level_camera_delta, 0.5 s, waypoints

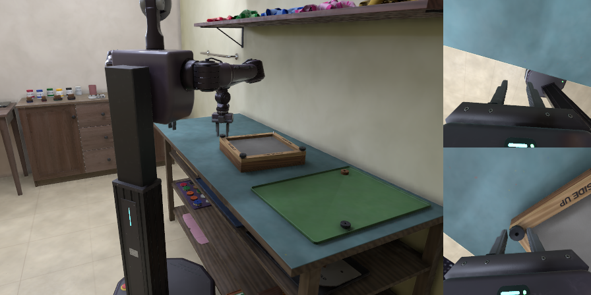R 5 516 1658, 0 100 0, 98 0 -20, 41. L -284 490 1723, 0 100 0, 58 0 -81, 40. Base. Camera 608, 0 34 94, 100 0 0

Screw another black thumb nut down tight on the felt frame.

R500499500501377500497 L500500500 B500500500
